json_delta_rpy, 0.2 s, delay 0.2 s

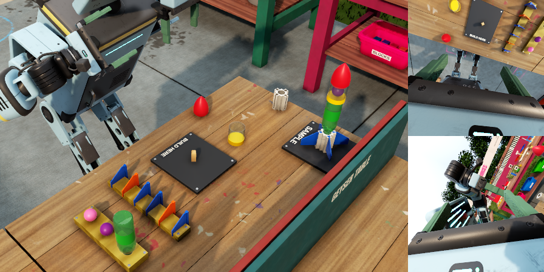R 386 -212 517, 29 92 27, 59 5 -80, 110. L 432 -25 458, 0 0 -100, 0 -100 0, 110. Base. Camera 1185 -928 1105, -44 60 -66, 80 61 2

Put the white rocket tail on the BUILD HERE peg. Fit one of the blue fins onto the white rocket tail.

{"right": {"position": {"x": -13.8, "y": 14.4, "z": -44.3}, "rotation": {"roll": -12.9, "pitch": -6.3, "yaw": 8.0}}}
